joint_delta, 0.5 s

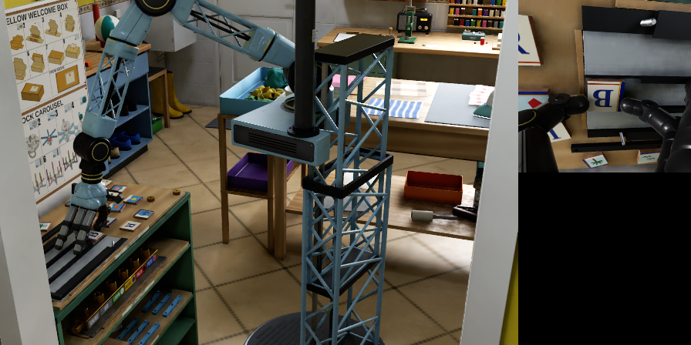R joints -43 57 14 102 -35 18 -24, 468 550 29, 6 10 -99, -29 95 8, 41, tips 0 -33 158, 30 116 164, 0 32 160, -30 117 164. Torso joints 687. Base. Camera -979 1642 978, 55 -74 -40, -80 -59 -1

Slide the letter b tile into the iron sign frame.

R545521554470520563458497t500501500i500501499m500498499r500501499 B500500500
